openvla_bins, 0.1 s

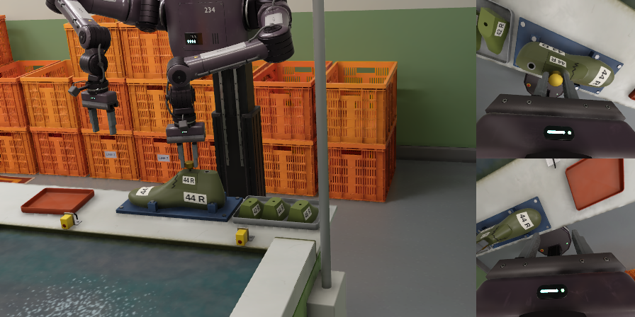R -416 -91 1983, 8 93 35, -82 -14 55, 64. L -147 13 1917, 8 93 35, -100 6 6, 28. Base. Camera 825, -7 -93 -35

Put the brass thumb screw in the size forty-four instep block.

128 128 128 128 128 128 149 127 124 125 129 134 132 0 128 128 128
